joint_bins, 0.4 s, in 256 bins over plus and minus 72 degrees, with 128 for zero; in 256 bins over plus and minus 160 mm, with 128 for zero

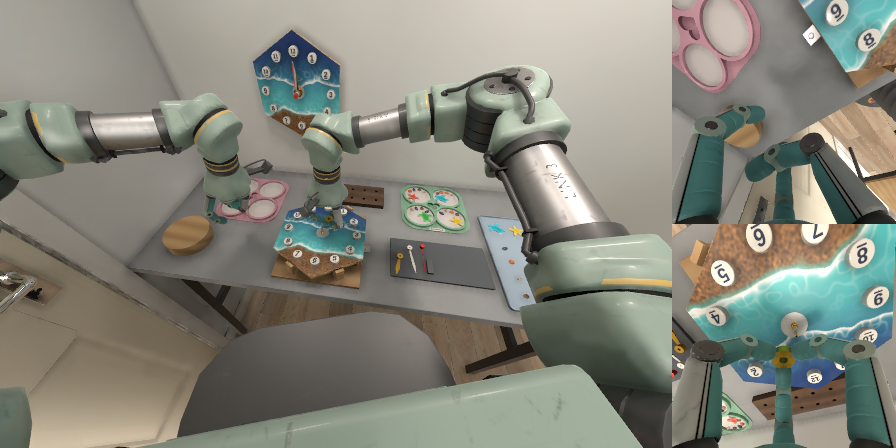R joints 103 17 -112 93 -102 85 -154, 507 -52 99, -1 -1 -100, 94 35 -1, 19, tips 0 -18 132, 16 8 132, -15 8 132. L joints 104 31 -105 102 -122 106 -85, 520 178 151, 10 17 -98, -49 -85 -19, 46, tips 0 -28 102, 28 -16 147, -28 -16 147. Torso joints 377. Base. Camera 104 -10 559, 64 -10 -76, -15 -99 0

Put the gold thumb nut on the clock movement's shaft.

128 126 128 127 128 128 127 8 128 128 128 128 128 128 128 128 128 128 128 128 128 128 128 128 82 128 128 128 128 128 128 128 128 128 128 128 128 128
